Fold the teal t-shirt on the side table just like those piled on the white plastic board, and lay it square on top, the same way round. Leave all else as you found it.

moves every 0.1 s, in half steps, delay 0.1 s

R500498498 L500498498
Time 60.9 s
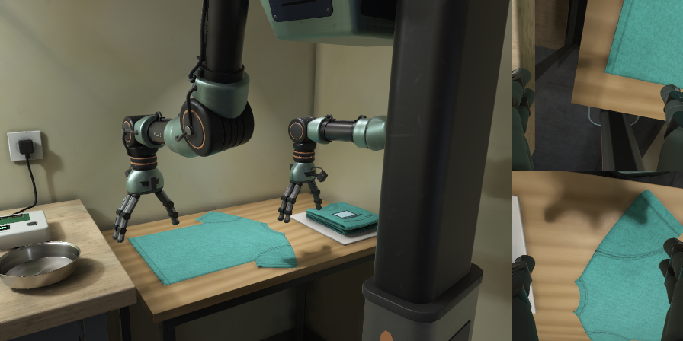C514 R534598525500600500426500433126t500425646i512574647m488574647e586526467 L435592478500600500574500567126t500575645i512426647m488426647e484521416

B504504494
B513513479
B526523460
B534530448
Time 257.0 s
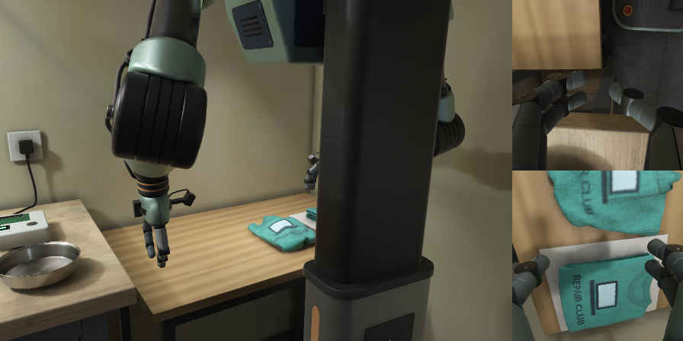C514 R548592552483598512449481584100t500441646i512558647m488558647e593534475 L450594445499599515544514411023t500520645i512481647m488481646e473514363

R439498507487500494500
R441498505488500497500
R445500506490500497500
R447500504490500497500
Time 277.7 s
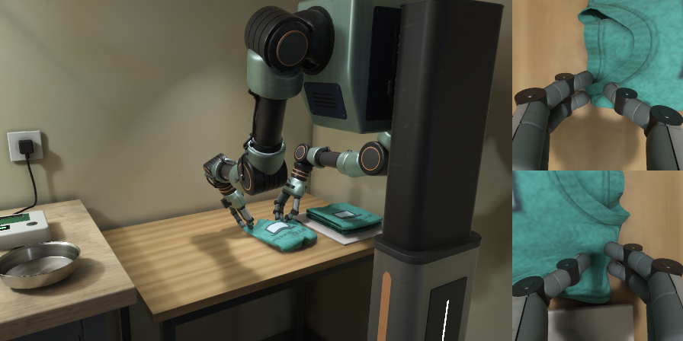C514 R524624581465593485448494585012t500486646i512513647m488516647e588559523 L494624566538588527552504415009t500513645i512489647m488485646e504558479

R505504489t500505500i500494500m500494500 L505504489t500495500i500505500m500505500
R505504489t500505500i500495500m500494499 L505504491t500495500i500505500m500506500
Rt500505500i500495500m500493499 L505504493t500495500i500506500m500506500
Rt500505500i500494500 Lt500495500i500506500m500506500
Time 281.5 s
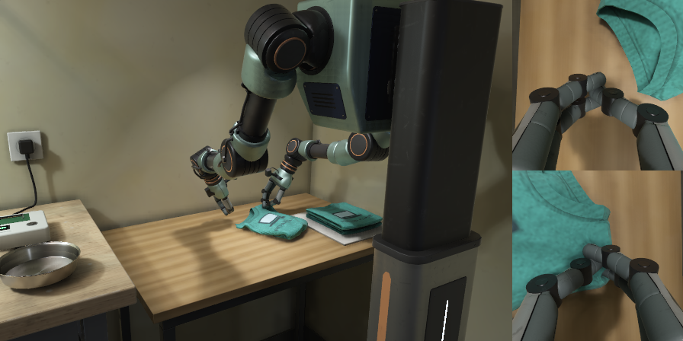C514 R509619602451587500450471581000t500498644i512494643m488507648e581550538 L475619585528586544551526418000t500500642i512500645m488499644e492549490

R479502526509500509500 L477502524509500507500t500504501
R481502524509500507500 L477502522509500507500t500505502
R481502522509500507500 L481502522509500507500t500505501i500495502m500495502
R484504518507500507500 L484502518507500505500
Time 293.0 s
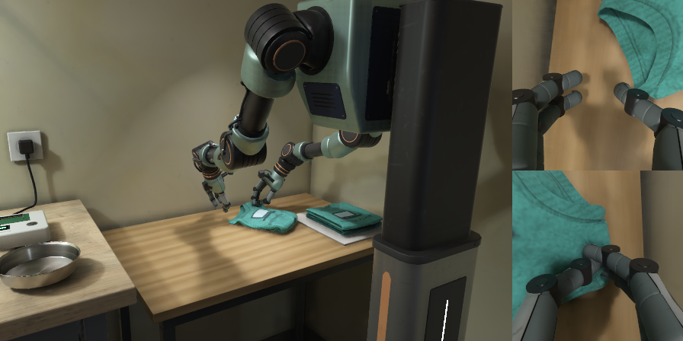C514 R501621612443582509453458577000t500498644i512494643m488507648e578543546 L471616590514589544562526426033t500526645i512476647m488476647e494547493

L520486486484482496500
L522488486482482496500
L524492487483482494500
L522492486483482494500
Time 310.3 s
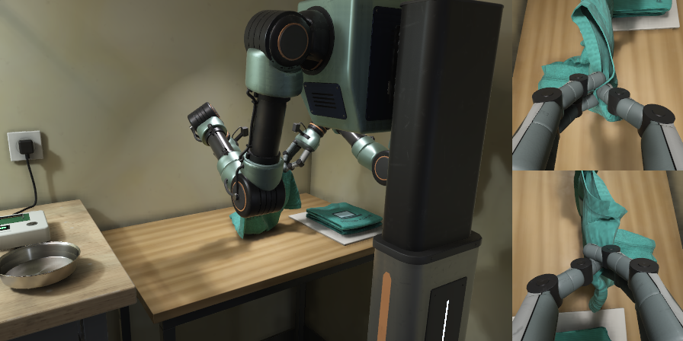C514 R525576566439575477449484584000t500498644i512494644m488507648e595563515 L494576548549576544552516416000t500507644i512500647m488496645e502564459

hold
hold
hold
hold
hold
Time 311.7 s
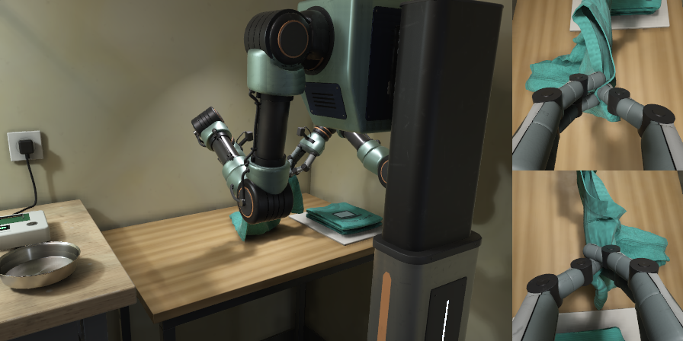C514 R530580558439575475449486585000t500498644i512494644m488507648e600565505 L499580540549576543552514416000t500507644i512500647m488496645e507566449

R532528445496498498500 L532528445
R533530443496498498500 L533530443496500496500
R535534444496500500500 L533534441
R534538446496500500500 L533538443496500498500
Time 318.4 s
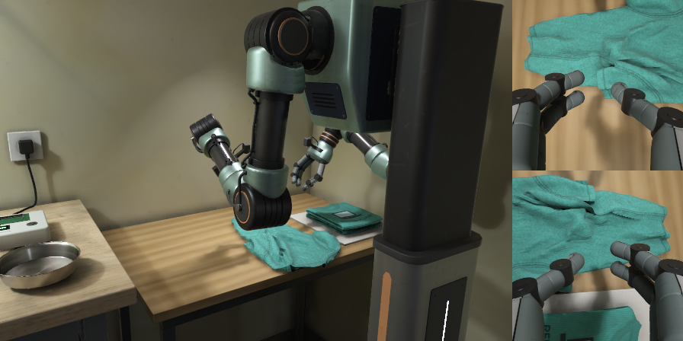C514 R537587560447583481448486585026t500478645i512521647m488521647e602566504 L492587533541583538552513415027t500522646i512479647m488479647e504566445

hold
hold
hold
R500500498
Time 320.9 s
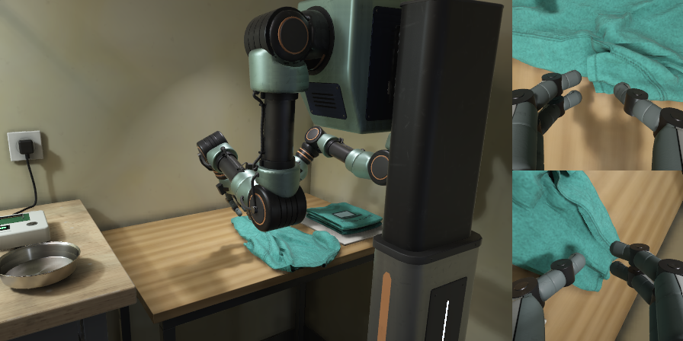C514 R514601573437576484422439514024t500479645i512520646m488520646e591562514 L493603531536588530556506417032t500525646i512476647m488476647e512566446

R470518519523472511500 L502520496494498501500
R472518519523474511500 L502518498496498502500
R472516517521474510500 L502518498496498504500
R472516515521474510500 L504520496
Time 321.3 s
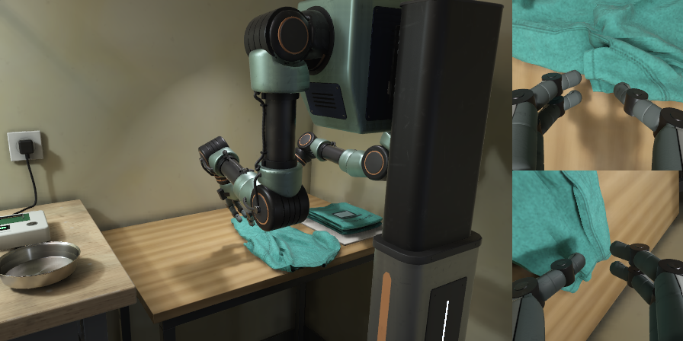C514 R507605577435574482427433489024t500479645i512520646m488520646e588560519 L493607531534590527557504418032t500525646i512476647m488476647e513566446

R474516515521474510500 L504518496496500502500
R474516515519476510500 L502518496496498502500
R476514515517478508500 L500516498496498502500
R476514513517478508500 L500516496496498502500
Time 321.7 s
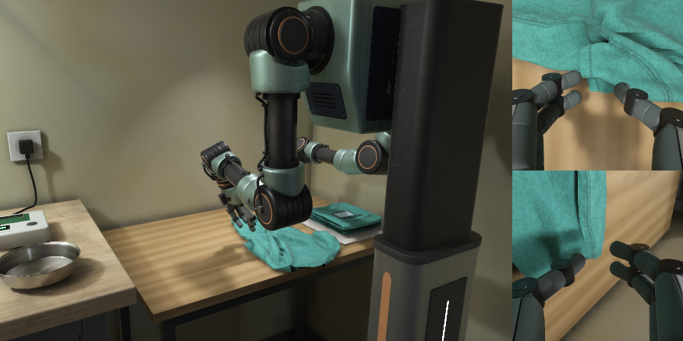C514 R501609580433572480436431467024t500479645i512520646m488520646e585557526 L494611530533591525557502418032t500525646i512476647m488476647e515566447

R479512512515480508500 L502512498
R481510510515482508500 L502512496498498502500
R483508510513484508500 L502510498
R487506509511488505500 L502508498498500502500
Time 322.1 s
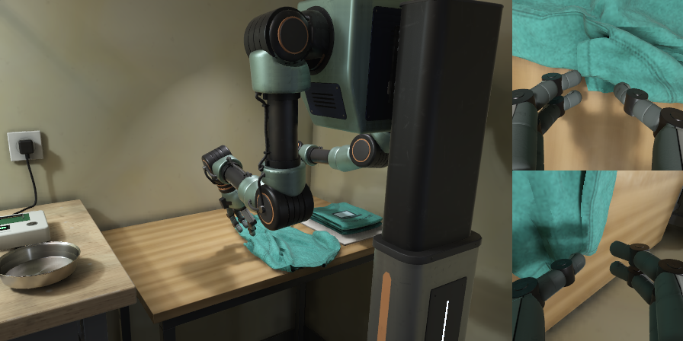C514 R497611582432570479444432453024t500479645i512520646m488520646e583554530 L494614530532592524558501419032t500525646i512476647m488476647e515566447

R494504503506492503500 L502504498
R498500500
hold
hold
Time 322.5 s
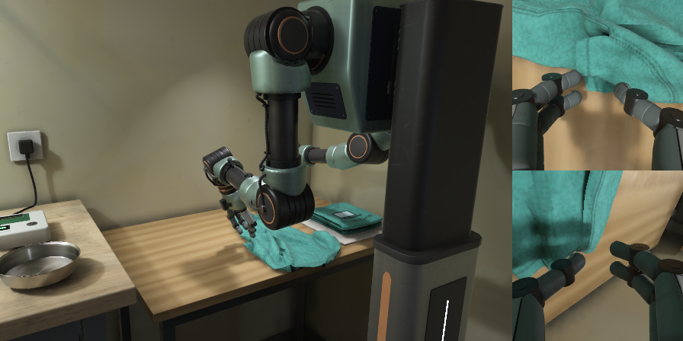C514 R496612583432570478448432448024t500479645i512520646m488520646e581552533 L494615530532592523558500419032t500525646i512476647m488476647e516566448

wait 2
R500504498 L502504498500502500500
R498510496 L504512498500504502500
R496512496 L504516500502506504500
R496514496502500500500 L506520501501506506500
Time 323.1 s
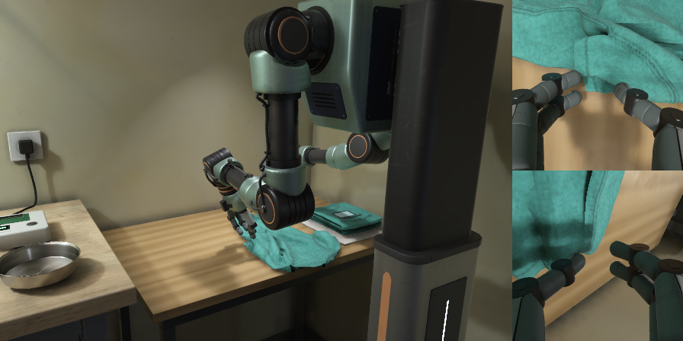C514 R496614583432570478447432449024t500479645i512520646m488520646e581552533 L494616530532592522557500418032t500525646i512476647m488476647e516566448

R497518494 L506522499503508506500
R497520492 L506524497503508506500
R497518494 L506522499504508504500
R498516496 L506520499502508504500
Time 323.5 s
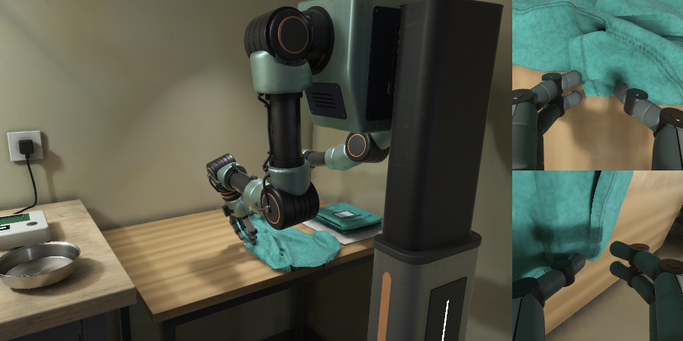C514 R495618582432570478448433448024t500479645i512520646m488520646e580551534 L495621530529593522552505415032t500525646i512476647m488476647e519566448

R498514496 L504518500502506504500
R498512498 L504514498502504504500
L502508498
R500500498
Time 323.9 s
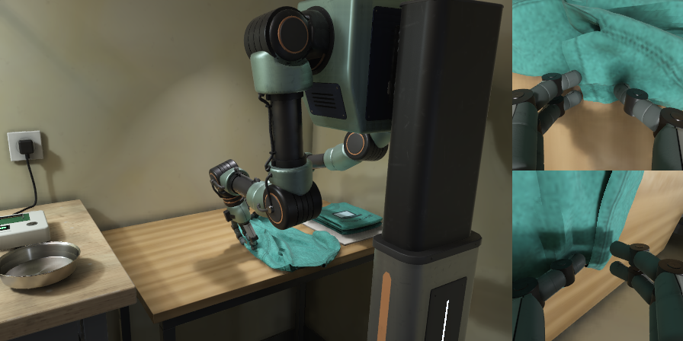C514 R494621582432570478448433448024t500479645i512520646m488520646e579550536 L496625530527594522548507413032t500525646i512476647m488476647e520566448

hold
hold
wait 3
R496500496t500504500i500495500m500496500 L502502496t500495500i500506500m500505500
R491502493 L503502494
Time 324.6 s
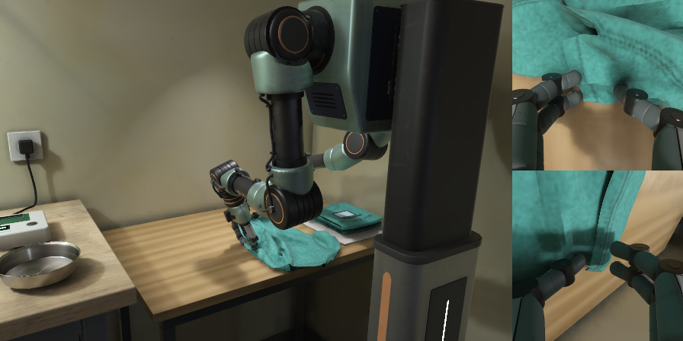C514 R494621581432570478448433448024t500479645i512520646m488520646e579550536 L496625530527594522548507413032t500525646i512476647m488476647e520566448

R487502490t500504500i500495500m500496500 L505502493t500495500i500506500m500505500
R487502492t500504500i500495500m500495500 L505502491t500495500i500506500m500506500
R487502492t500504500i500495500 L505502491t500495500i500506500
R487502492t500504500i500495500m500495500 L505502491t500495500i500506500m500506500
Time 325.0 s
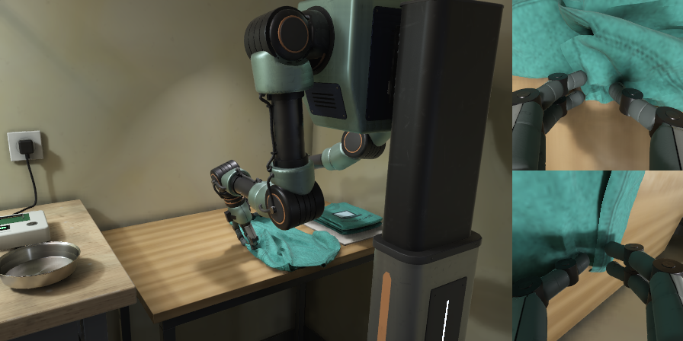C514 R491622580432570478448433448013t500484645i512514647m488515646e577548536 L496625529527594523548507413020t500519646i512483647m488480647e521566447

R487502490t500504500i500495500m500495500 L505504491t500495500i500506500m500506500
R489502491t500504500i500495500m500495500 L505504491t500495500i500506499m500506499
R493500493t500504500i500495500m500495500 L505504489t500495500i500507499m500507499
Rt500504500i500494500m500495500 L505504489t500495500i500506499m500507499
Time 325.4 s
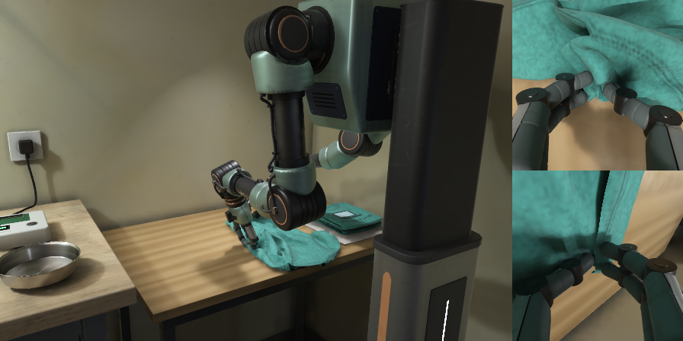C514 R489623579432570478448433448005t500488645i512510647m488510647e575547537 L497625529527594523548508413011t500514646i512488647m488482647e521566446

Rt500505500i500494499m500495500 L505504489t500495500i500506500
Rt500505500i500493499m500495500 L505504491t500495500i500505500m500505500
Rt500505500m500495500 Lt500495500i500506500m500505500
Rt500506500i500494499m500495500 Lt500494500i500507500m500506500
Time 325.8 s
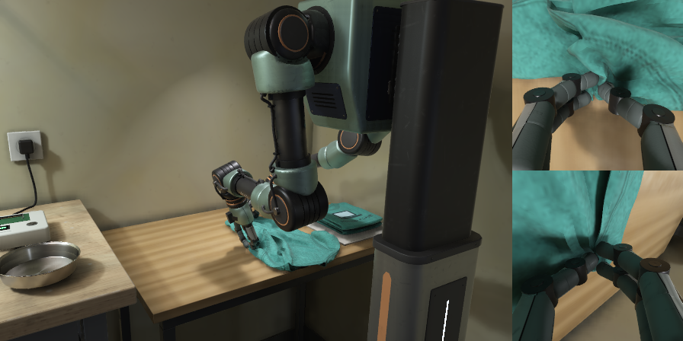C514 R488623579432570478448433448000t500492646i512506648m488505647e575547537 L497625527527594523548508413001t500508646i512494648m488486647e522566445

Rt500507497i500493497m500494498 Lt500493499m500506499
Rt500519490i500483492m500485492 Lt500497499i500504498m500507499
Rt500529482i500474486m500477487 Lm500507499
Rt500530480i500473485m500475486 Lm500507499
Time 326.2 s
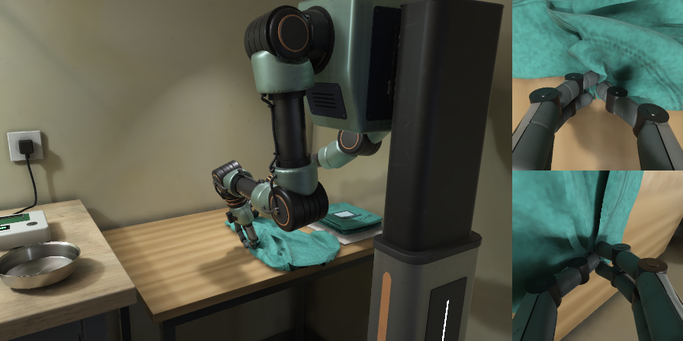C514 R488623579432570478448433448000t500494646i512505648m488503647e575547537 L497624527527594523548508413000t500507647i512494649m488489647e522566445

Lm500507499
Rm500482489 Lm500507499
Rt500523484 Lm500507499
Lm500508499
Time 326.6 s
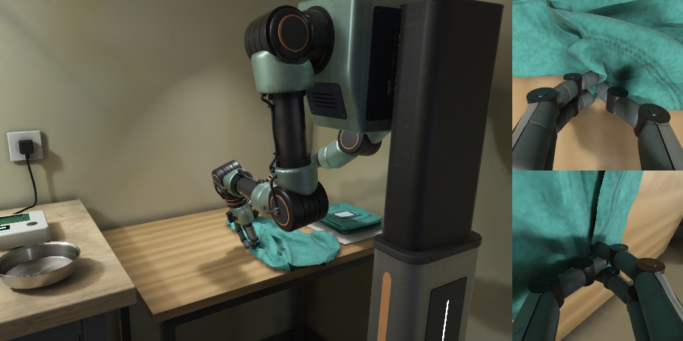C514 R488623579432570478448433448000t500500643i512503647m488495644e575547537 L497624528526594523548508413000t500507647i512493649m488492648e522566445

L505506493
Lm500508499
L505506493t500490495i500510495m500509496
R502490498e497486506 L503498492t500479488i500518491m500517491e498490502
R502476498e497472506 L503484492t500470481i500526486m500524486e498478502
R500458498e498458504 L502464496t500469480i500527485m500524486e498462502
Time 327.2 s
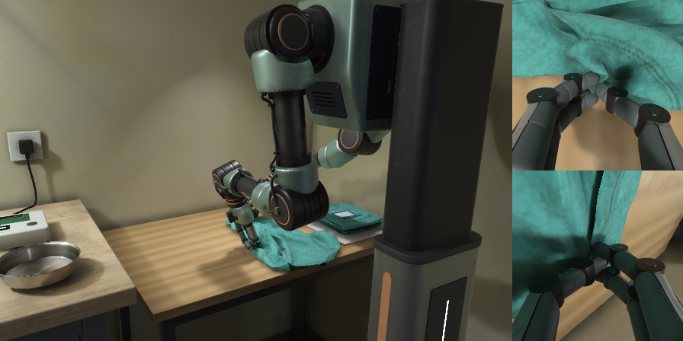C514 R488622579432570478448433448000t500500643i512503647m488495644e575547537 L498624527527594522548507413000t500506646i512494648m488494647e522565445

R500448498e500456500 L502450498t500475485i500522488m500519490e498456504
R502438496e503460494 L502440498t500481490i500517492m500515493e500454504
R502444498e500456498 L500444498t500484492i500515493m500512494e500454504
R502450498e500452504 L500452500e498454504
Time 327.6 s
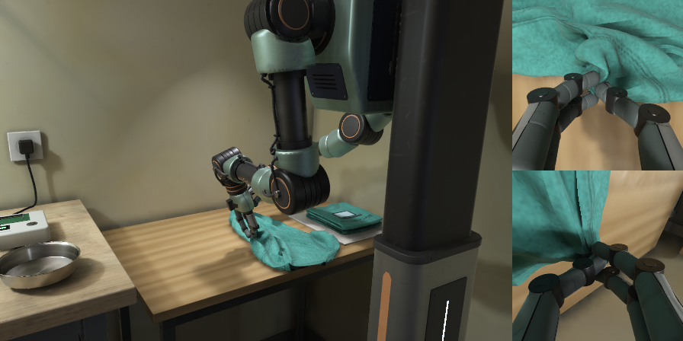C514 R488611579432570478448433448000t500500643i512502647m488495644e575539536 L498613527527594522548507413000t500506646i512494648m488494647e522557445

R502456498e500452504 L500456500e498456504
R502454498e500452504 L500454500e498456504
R502454496e498452504 L500454498e498456502
R502454496e498452504 L502456498e498456502
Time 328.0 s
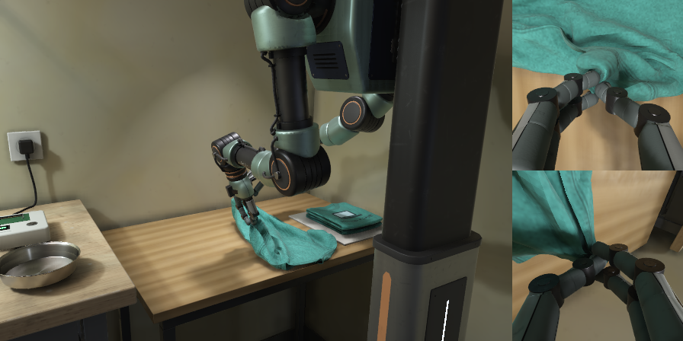C514 R488601579432570478448433448000t500500643i512502647m488495644e575527536 L498603527527594522548507413000t500506646i512494648m488494647e522545445

R502452498e498450504 L502452498e500454502
R502456498e497450508 L502458498e498456504
R502464498e494444515 L500466498e496456502
R500478498e494460513 L500480498
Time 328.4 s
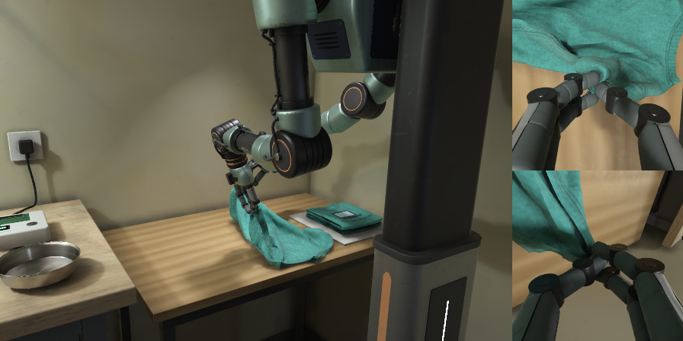C514 R488593579432570478448433448000t500500643i512502647m488495644e575517537 L498595527527594522548507413000t500506646i512494648m488494647e522535445

Re497484508
hold
hold
hold
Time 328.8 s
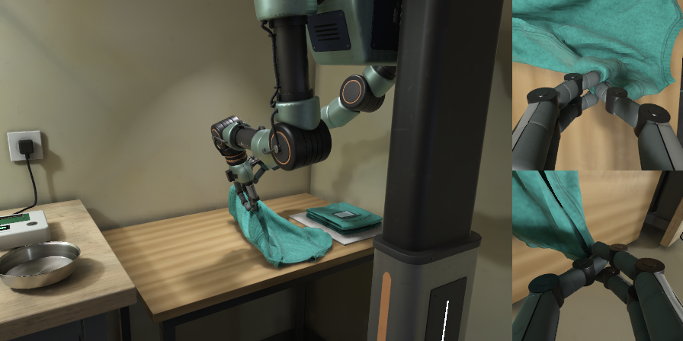C514 R488592579432570478448433448000t500500643i512502647m488495644e575515537 L498594527527594522548507413000t500506646i512494648m488494647e522534445

hold
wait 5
R508498497494504497500 L498488500502502502500
R515498496490510497500 L496478500506502503500
R519498494486514496500 L494470501508500503500
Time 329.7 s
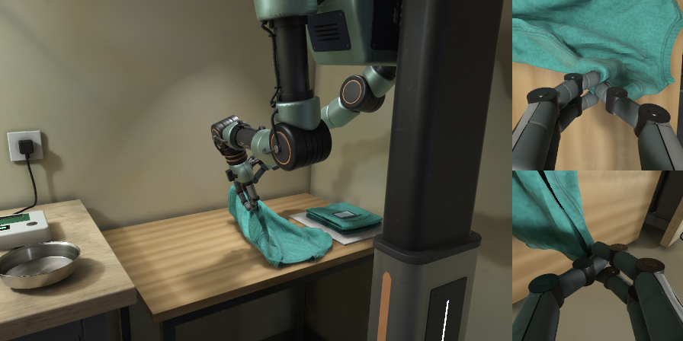C514 R489592579432570478446432451000t500500643i512502647m488495644e576516536 L497593527527594523547508412000t500506646i512494648m488494647e522534444

R521498492487516494500 L492466499508500503500
R523498491485516494500 L490462501508500503500
R523498491483518494500 L488462501510500503500
R523498491481520494500 L488460503512500503500
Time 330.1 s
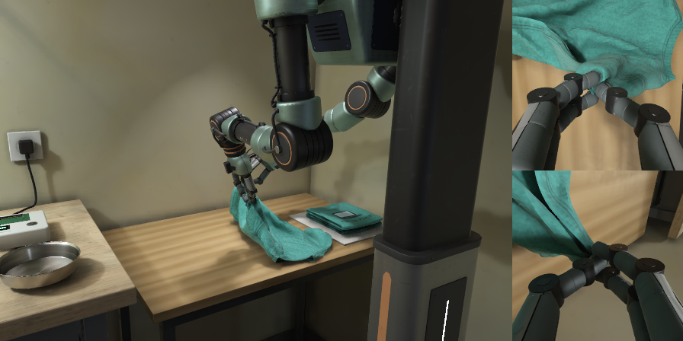C514 R493592577432570478438430464000t500500643i512502647m488495644e579520532 L495586527525593528547514413000t500506646i512494648m488494647e522534442

R525500491481520494500 L488456503512500503500
R525500489481520494500 L490454503512500503500
R525498489479522492500 L488454501512500503500
R528500487477524491500 L488452503512500503500
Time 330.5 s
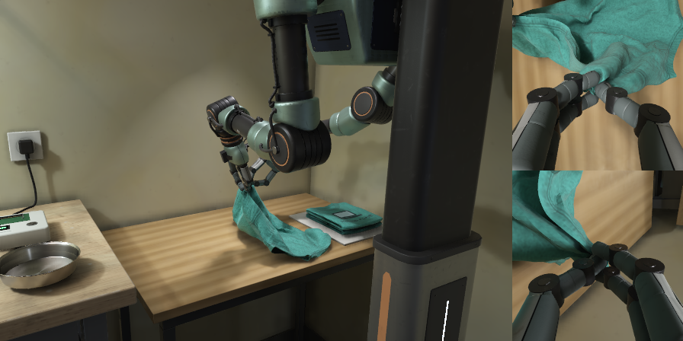C514 R498593576433571478431429484000t500500643i512502647m488495644e583524528 L493577528522591536547522415000t500506646i512494648m488494647e520534439

R527500489477524491500 L488450503514500504500
R526502487477526491500 L487448505513500506500
R524502485475526491500 L485448504513500506500
R522502482475526491500 L487448505513500506500
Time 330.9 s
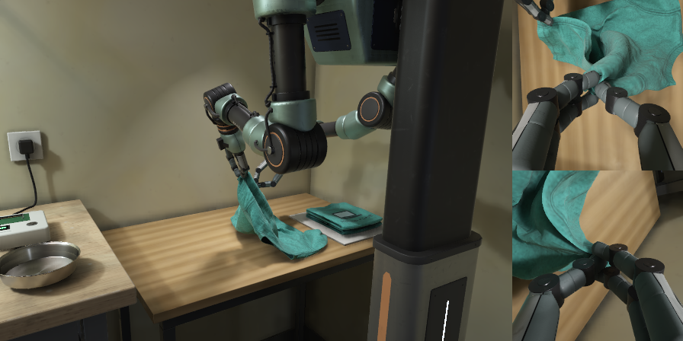C514 R503593573434572479426434508000t500500643i512502647m488495644e586527523 L490567529519588544546531417000t500506646i512494648m488494647e518534437

R522500484475526491500 L487450505513500506500
R520502482475526491500 L489450507513500506500
R520502480475526491500 L489450507515500506500
R520504480475526491500 L489452507515498506500
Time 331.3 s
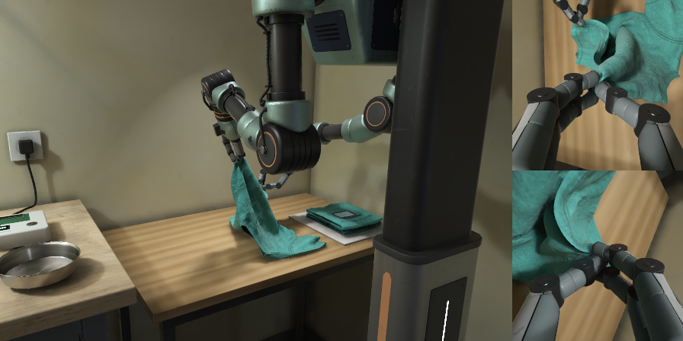C514 R507594570434572478426443534000t500500643i512502647m488495644e589529519 L487557531516584552544541420000t500506646i512494648m488494647e514535435

R518502480475526491500 L489452505513498506500
R518502480475526491500 L489452507513500506500
R516502482477524491500 L489454507513500506500
R516504482479524492500 L491456507514500504500
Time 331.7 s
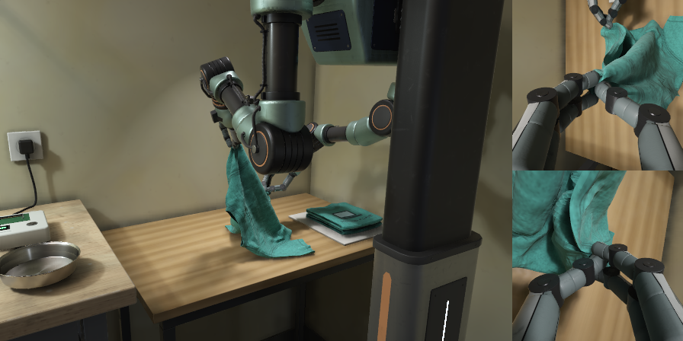C514 R511595566435573477430456556000t500500643i512502647m488495643e592531515 L484547533512579560543550425000t500506646i512494648m488494647e510534433

R514502481479524492500 L491456507513500506500
R514502481479522492500 L493460507511500505500
R512502483481520494500 L493462505509500505500
R512502485483518494500 L493466505510500503500
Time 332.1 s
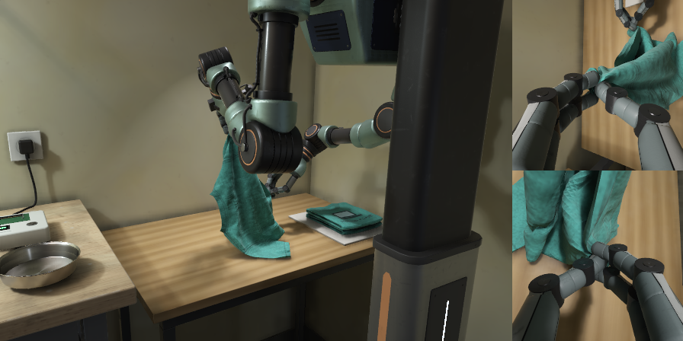C514 R514596563436573477439470573000t500500643i512502647m488495643e594532512 L482539535509574567541558430000t500506646i512494648m488494647e506534433

R512502485485516494500 L493468505510500503500
R510502487487514494500 L496472504510500503500
R509502489489512495500 L496476504508500503500
R507500493492508497500 L500484502
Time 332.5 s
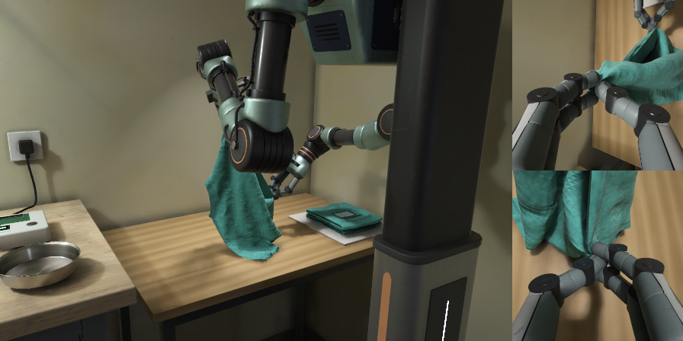C514 R516597560436573476447480582000t500500643i512502647m488495643e595532510 L480533536508570571540563434000t500506646i512494648m488494647e501534432

L502492500
hold
hold
hold
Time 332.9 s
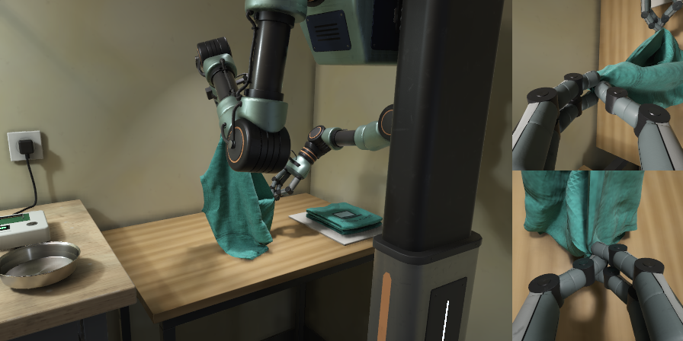C514 R516597560436573476448483584000t500500643i512502647m488495643e595533509 L480532536507569572540564434000t500506646i512494648m488494647e501534432

hold
L502496496
hold
hold
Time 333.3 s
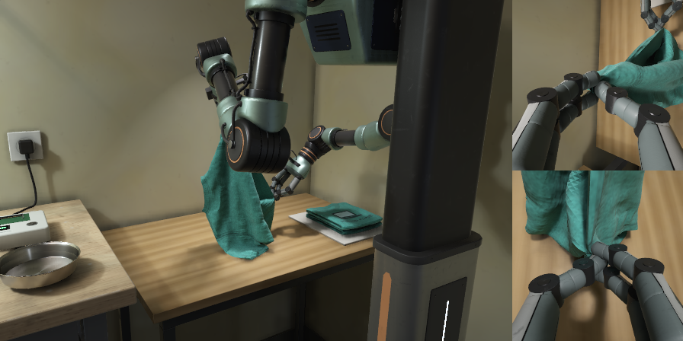C514 R516597560436573476448483584000t500500643i512502647m488495643e595533509 L480532536507569572540564434000t500506646i512494648m488494647e501534432

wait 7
B496501500
B487505500
B474509501
B462513501
